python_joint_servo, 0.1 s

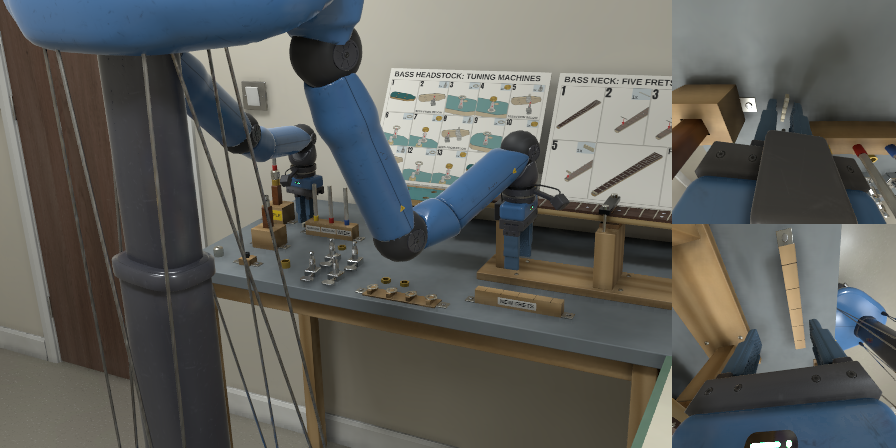R joints 15 16 98 0 -114 -115, 506 -329 103, 0 0 -100, -98 -18 0, 68. L joints 16 44 37 0 -81 -17, 643 376 20, 0 0 -100, -2 -100 0, 22. Torso joints 743. Base. Camera -902 -1070 734, 71 62 -33, 64 -77 -6
right.servo_j([0.261, 0.281, 1.716, 0.000, -1.998, -2.009])
right.gripper.move(0.068)
left.servo_j([0.277, 0.761, 0.652, 0.001, -1.412, -0.294])
left.gripper.move(0.022)
torso.move(0.743)
base.move(0.000, 0.000, 0.000)

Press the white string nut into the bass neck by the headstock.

left.servo_j([0.277, 0.759, 0.655, 0.001, -1.413, -0.294])
left.gripper.move(0.000)
